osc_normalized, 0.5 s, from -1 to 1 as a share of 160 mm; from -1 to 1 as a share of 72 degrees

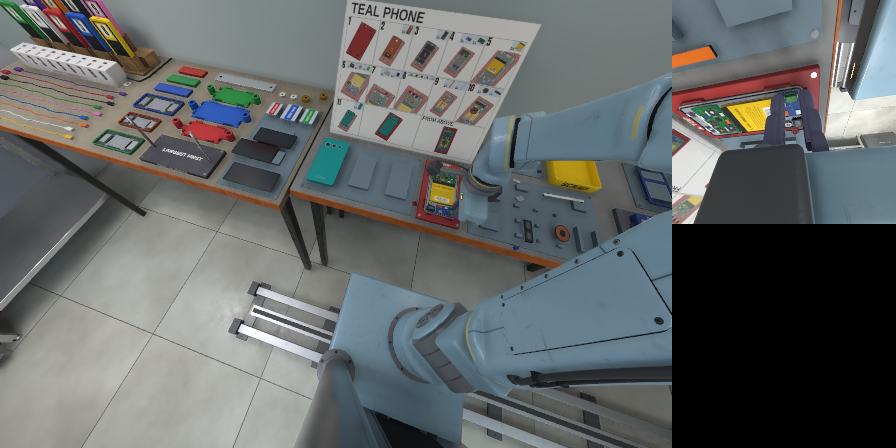R 356 16 856, 0 0 -100, -100 -1 0, 16. Base. Camera 0 204 1310, 44 14 -89, 31 -95 0

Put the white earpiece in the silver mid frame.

[0.353, -0.331, 0.112, 0.000, 0.003, 0.348, 0.48, 0.000, 0.000, 0.000]
